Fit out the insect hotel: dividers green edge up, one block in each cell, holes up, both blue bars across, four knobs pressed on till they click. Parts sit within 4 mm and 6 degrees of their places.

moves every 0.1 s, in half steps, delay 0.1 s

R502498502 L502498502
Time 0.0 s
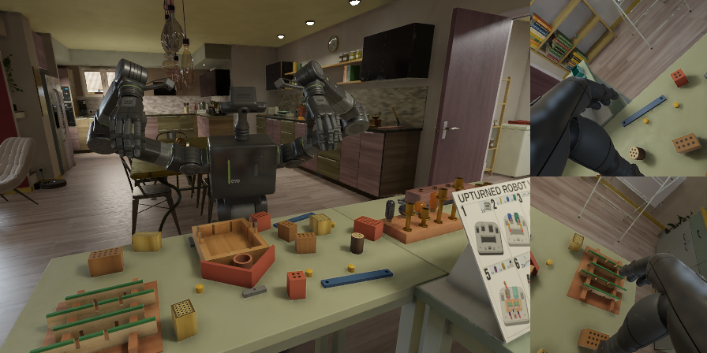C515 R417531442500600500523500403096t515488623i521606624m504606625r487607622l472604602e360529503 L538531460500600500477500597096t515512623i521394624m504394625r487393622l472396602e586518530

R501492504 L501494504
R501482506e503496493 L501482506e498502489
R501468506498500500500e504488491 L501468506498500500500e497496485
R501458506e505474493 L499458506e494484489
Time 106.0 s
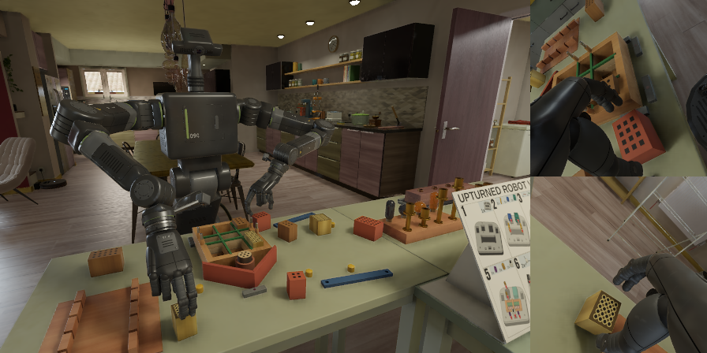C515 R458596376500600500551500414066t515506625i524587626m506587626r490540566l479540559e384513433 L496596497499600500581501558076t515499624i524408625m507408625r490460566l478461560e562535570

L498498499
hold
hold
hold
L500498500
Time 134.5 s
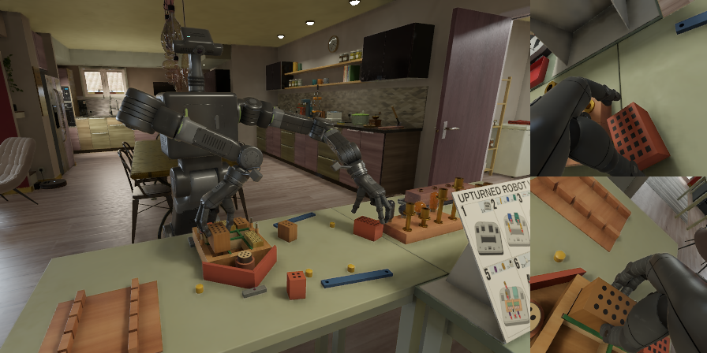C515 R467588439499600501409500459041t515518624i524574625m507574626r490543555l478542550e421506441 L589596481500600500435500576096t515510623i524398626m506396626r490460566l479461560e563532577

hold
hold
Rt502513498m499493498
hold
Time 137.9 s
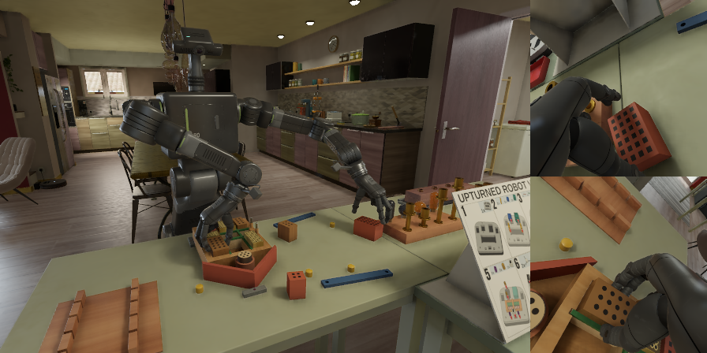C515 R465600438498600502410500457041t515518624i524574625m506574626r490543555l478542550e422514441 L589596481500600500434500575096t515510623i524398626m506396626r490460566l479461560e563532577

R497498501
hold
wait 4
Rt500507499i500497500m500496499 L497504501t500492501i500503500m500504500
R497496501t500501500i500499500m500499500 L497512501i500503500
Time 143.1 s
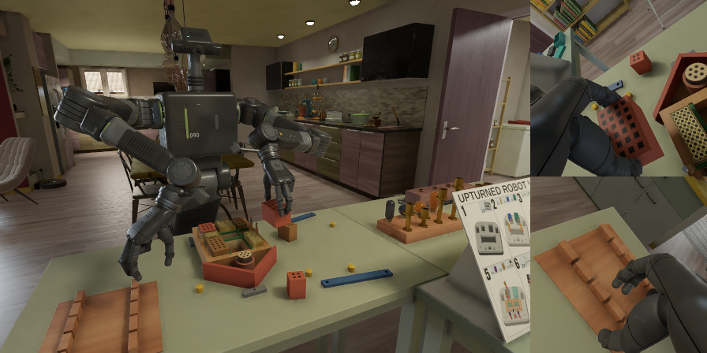C515 R437590395499600500428500431055t515512625i524582626m506582626r490540566l478539560e389505433 L506577453501600500453500588077t515497625i524403627m506407626r490457556l478459551e551541533

L412506474500506500500e450514439
L419520475500506500500e448516447
L422534477499506502500e450520457
L437540482499506502500
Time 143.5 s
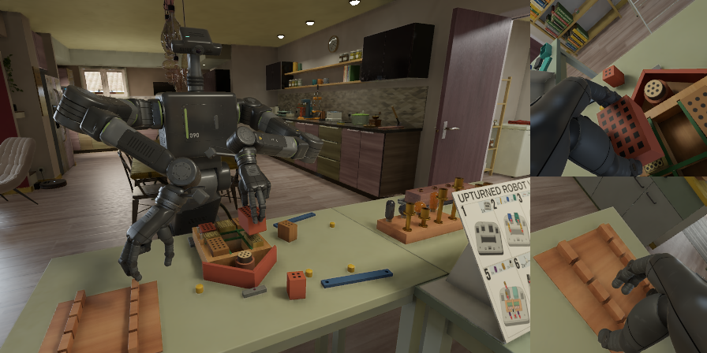C515 R437590395499600500428500431055t515512625i524582626m506582626r490540566l478539560e389505433 L488580447501600501457500590077t515497625i524403627m506407626r490457556l478459551e540544520

L453540487t501484500i499502500
L472528493498502499500
L485516499
hold
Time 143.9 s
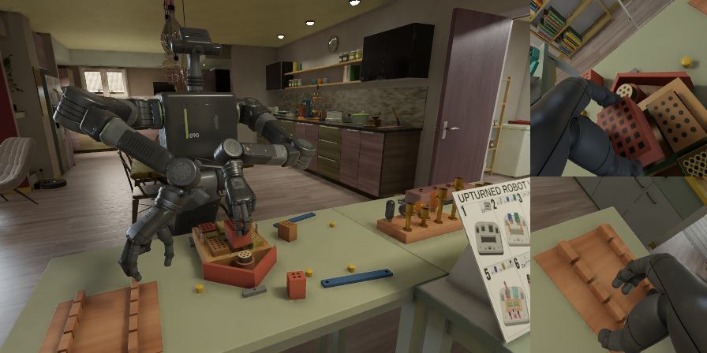C515 R437591395499600500428500431055t515512625i524582626m506582626r490540566l478539560e389505433 L479588444501600500460500591077t515497625i523403627m506408626r490457556l478459551e533548515

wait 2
L501496503
hold
R503496504 L503498504
L504498506
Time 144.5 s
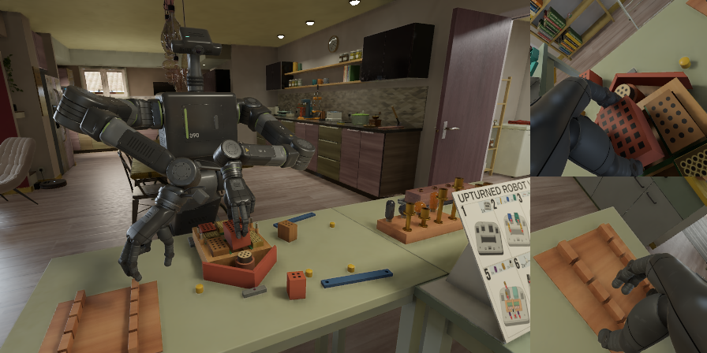C515 R437590395499600500428500431055t515512625i524582626m506582626r490540566l478539560e389505433 L479588444500600500460500591077t515497625i523403627m506408626r490457556l478459551e532549515

hold
hold
hold
Rt500503500i500497500m500497500 L501496503499500502500
Rt500505500i500495500m500494500 L501500503494504508500
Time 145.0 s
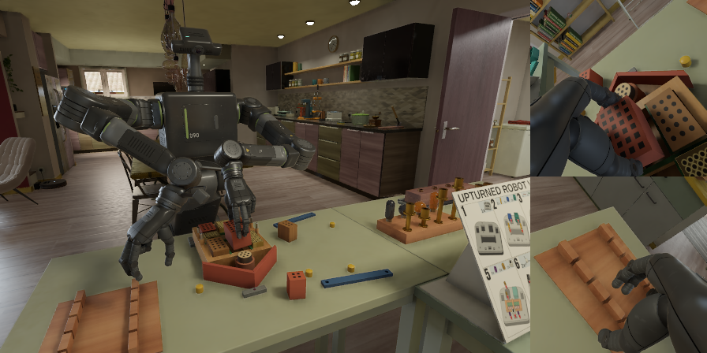C515 R437590395499600500428500431055t515512625i524581626m506582626r490540566l478539560e389505433 L479589445500600500460500591077t515497625i523403627m506408626r490457556l478459551e533549515

Ri500495500 L502504505488506514500
Rt500505500i500495500m500494500 L504506506490504511500t499483500m501510499
Rt500504500i500495500m500495500 L503506504
Rt500504500 L499508502
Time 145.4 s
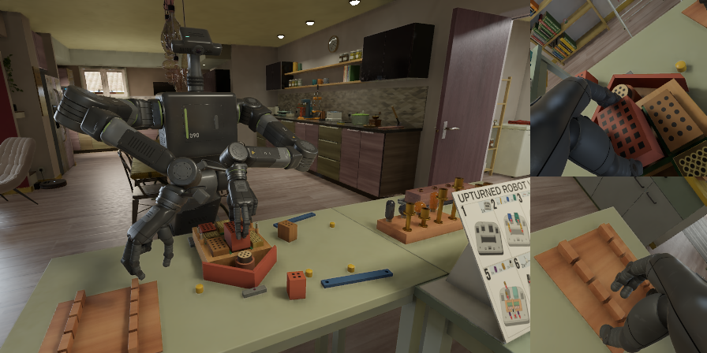C515 R437590395499600500428500431042t515517625i524575626m506574626r490540566l478539560e389505433 L479590445493600494462503592077t515497625i523403627m506408626r490457556l478459551e535551520

Rt500502499m500498499 L499510502
Rt501507499i499495499m500496499r500500499l500500499 L499508502
Rt500501500i500499500m500499500r499500500 L501496503
Rt500506499i500497499m500497499r500500499
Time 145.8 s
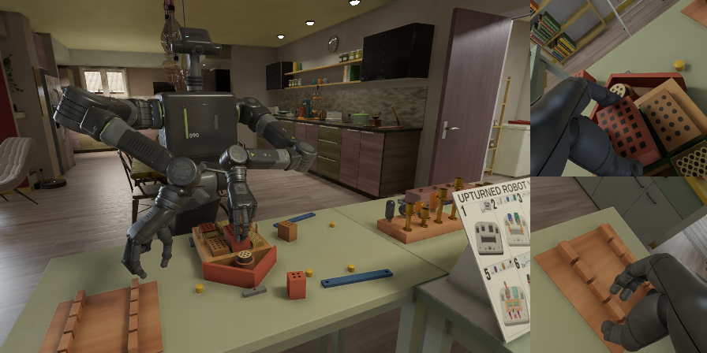C515 R437590395499600500428500431032t515523624i523570625m506570625r490540565l478539559e389505433 L479592444493600494462503592077t515497625i523403627m507408626r490457556l478459551e535552520

Rt501512498i500495499m500496499r500500497l501500497
Rt501515497i499494499m500494498
Rr500500497 L501496503
Rr500500497l501501498
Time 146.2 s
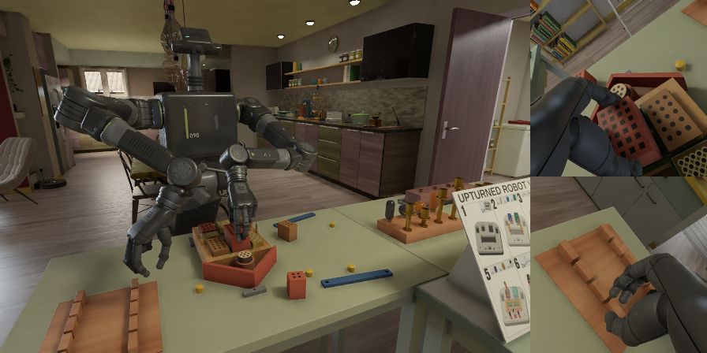C515 R437590395499600500428500431015t516535622i523565624m506565624r490540563l479539557e389505433 L479591445493600494462503592077t515497625i523403627m507408626r490457556l478459551e535552520

Rt499486503i501506501m501506502r500500502l500500502
Rt499484503i501508501m501508502r500500505
Rr500501504l500500503 L501494503
Rr500500502l500500502 L501484503
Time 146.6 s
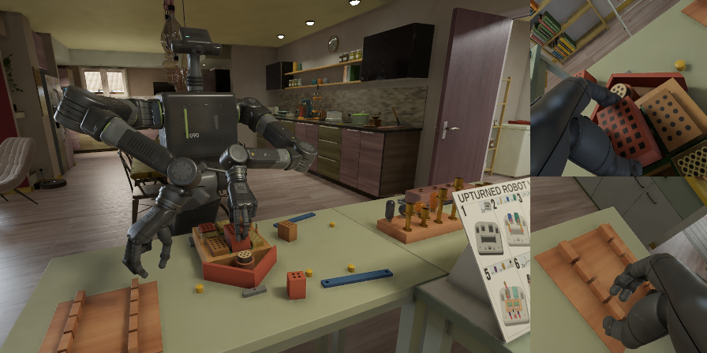C515 R437590395499600500428500431031t515525624i524570625m507570625r490540565l479539558e389505433 L479591445494600494462503592077t515497625i523403627m507408626r490457556l478459551e535552520

L501476503t501483500i500501500m500510499
L500480504
hold
hold
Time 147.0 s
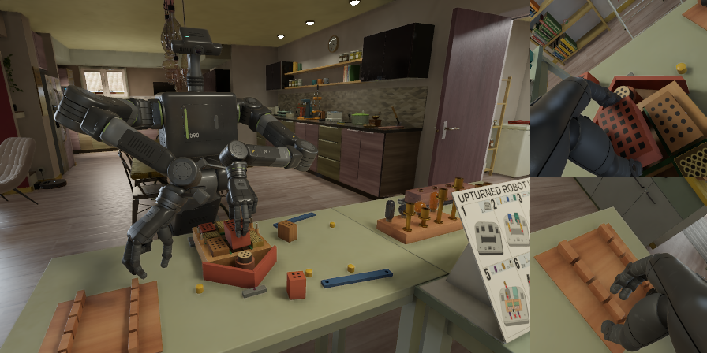C515 R437590395499600500428500431035t515522624i524572625m507572625r490540566l479539560e389505433 L479588445494600494462503592077t515497625i523403627m507408626r490457556l478459551e535551520

hold
L502500501497498505500
L502504501495496511500
L503506504495496511500
L501506503
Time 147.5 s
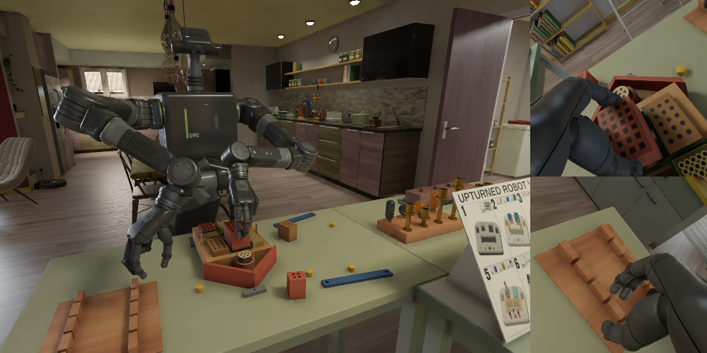C515 R437590395499600500428500431035t515522624i524572625m507572625r490540566l479539560e389505433 L479589445489599492460503592077t515497625i523403627m507408626r490457556l478459551e536552521

L501508503
L499510502
L499508502
L501508503
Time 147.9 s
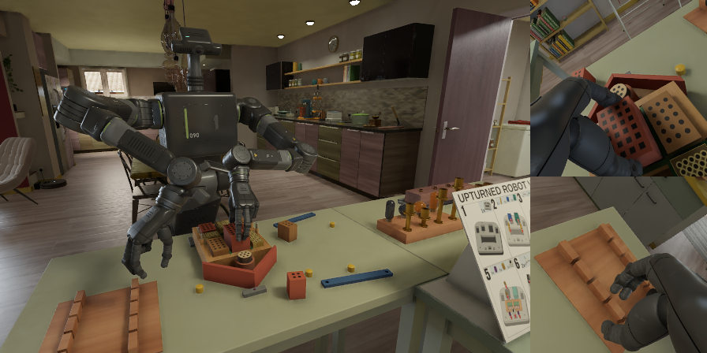C515 R437590395499600500428500431035t515522624i524572625m507572625r490540566l479539560e389505433 L479592445488599491460503591077t515497625i523403627m507408626r490457556l478459551e536554523

L501508503
L501508503t502483500
L501508503
L501508503
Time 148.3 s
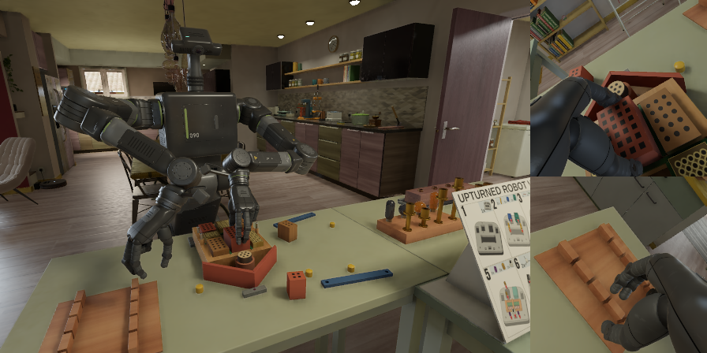C515 R437590395499600500428500431035t515522624i524572625m507572625r490540566l479539560e389505433 L479594445488599491460503591077t515497625i523403627m507408626r490457556l478459551e536555523

L501508503
L501508503
L501508503
L501508503
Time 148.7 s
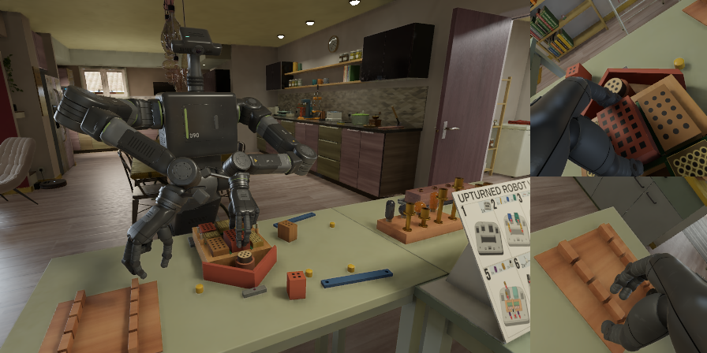C515 R437590395499600500428500431035t515522624i524572625m507572625r490540566l479539560e389505433 L479597445488599491460503591077t516497625i523403627m507408626r490457556l478459551e535556524

L499508502
L499508502
L501506503
L501508503e502498501
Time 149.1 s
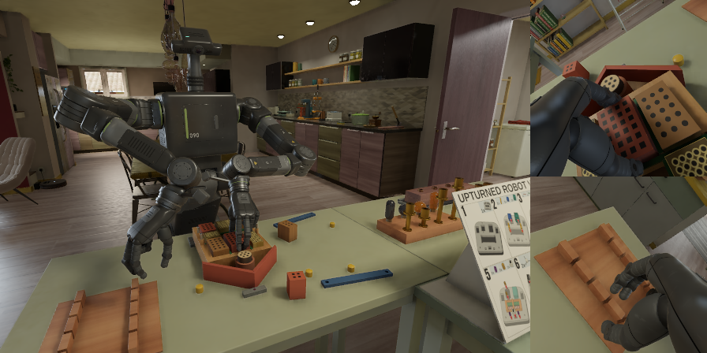C515 R437590395499600500428500431035t515522624i524572625m507572625r490540566l479539560e389505433 L479599445488599491460503591077t516497625i523403627m507408626r490457556l478459551e535557524

L501506503
L501496503
hold
hold
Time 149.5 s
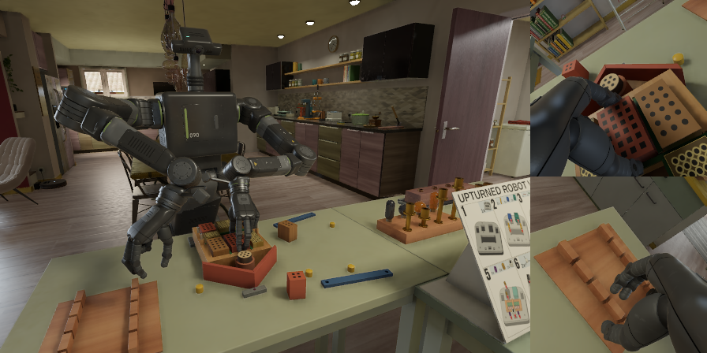C515 R437590395499600500428500431035t515522624i524572625m507572625r490540566l479539560e390505433 L479600445488599491460503592077t516498625i523404627m507408625r490457556l478459551e535557524

hold
Lt500483500i499500500
hold
L499498502t499486500i500499500m500508500
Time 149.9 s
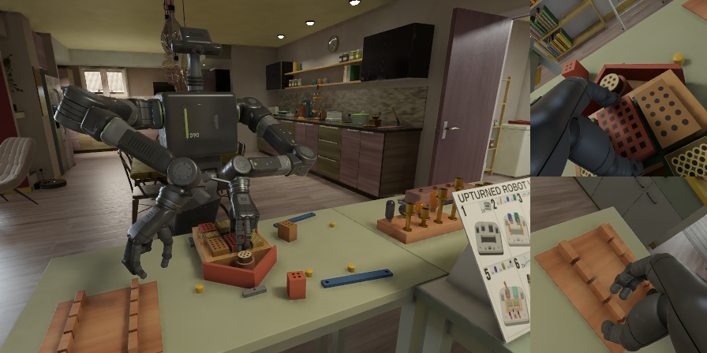C515 R437590395499600500428500431035t515522624i524572625m507572625r490540566l479539560e390505433 L479600445488599491460503591077t516497625i523403627m507408625r490457556l478459551e535557524

Lt500495500i501500500m500503500
L501496503t500501500m500499500
L501496503t501502500i500499500
Lt500502500m500499500
Lm500499500
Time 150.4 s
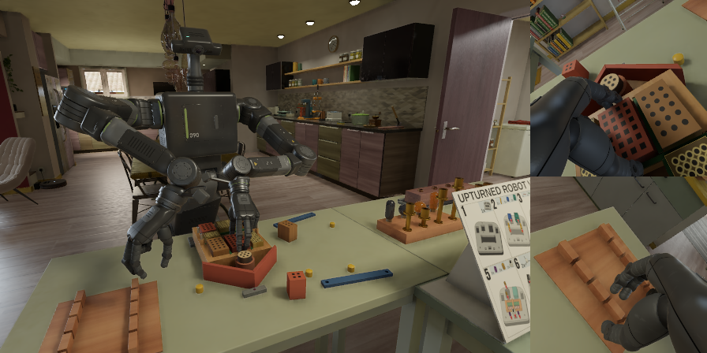C515 R437590395499600500428500431035t515522624i524572625m507572625r490540566l479539560e389505433 L479600445488599491460503591080t515499625i524403627m506406625r490457556l478459551e535557524

Li500501500
L499492502i500502500
L499486502t500503500i501500500m500496500r500501502l500501502
L501480503i500498499
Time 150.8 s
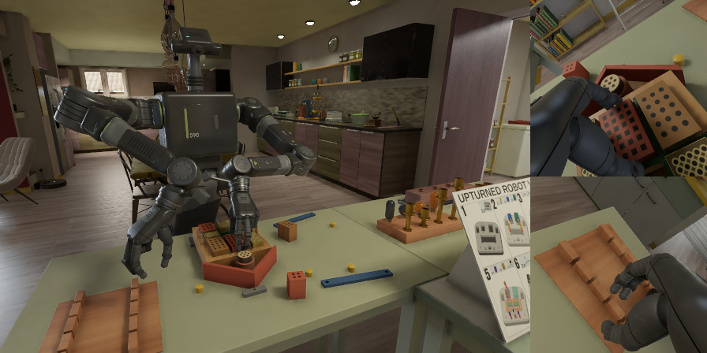C515 R437590395499600500428500431035t515522624i524572625m507572625r490540566l479539560e389505433 L479599445488599491460503591080t515500625i523406628m506405625r490457556l478459551e535556524

L501480503
Lt500501500i500496499r500500502l500500502
Lt500501500i501495498
Lt500502500i501495498r500503504
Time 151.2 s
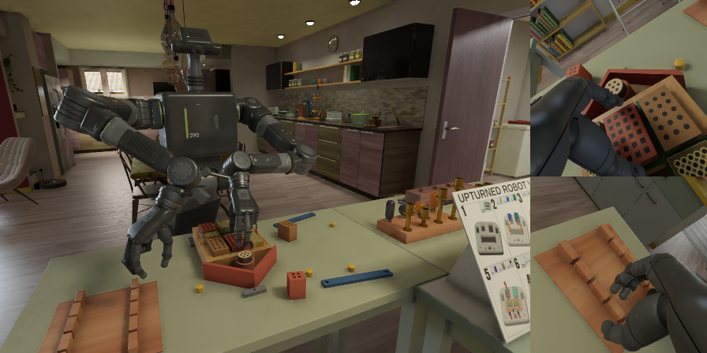C515 R437590395499600500428500431035t515522624i524572625m507572625r490540566l479539560e389505433 L479596445488599491460503591085t515503625i523406628m506402625r490458559l478459554e536555524

Li500495498r500503504l501502503
L501496503t500498500i500492498m500502500r500501506l501502505
L501490503t500492500i500498498m500507500
L503482499t500489500i500504498m500512500
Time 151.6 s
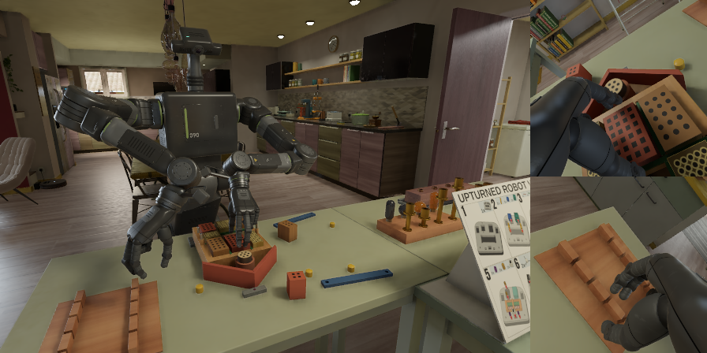C515 R437590395499600500428500431035t515522624i524572625m507572625r490540566l479539560e389505433 L479596445488599491460503591086t515503625i523402627m506403625r490461565l479461558e535555524

L513478488501502498500t500490500i500508499m500512500
L527478473501506498500t499490500i500509500m500510500
L545484455502508496500t499497500i501511500m500505500
L562492439503512495500t500498500i500504500m500503500
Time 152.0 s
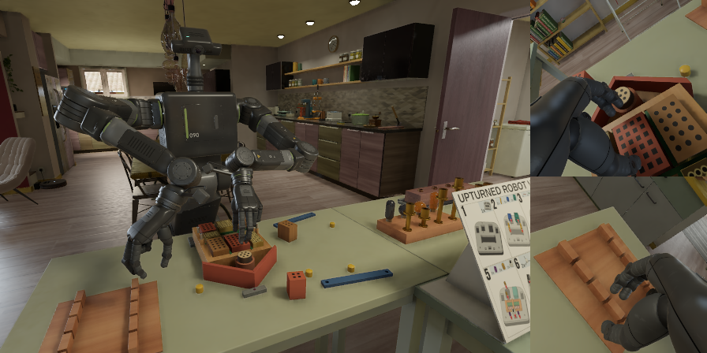C515 R437590395499600500428500431035t515522624i524572625m507572625r490540566l479539560e389505433 L483592441489599492462503593061t515490625i523412626m506417626r490460566l479461559e536553522

L568498431504514493500t500498500i500503500
L571498426504514493500i500502500
L571498426504514493500t500500499i500501500m500501500e495466470
L570502428502514492500t500494499i500503499m500504499r500500499l500499499e489468468
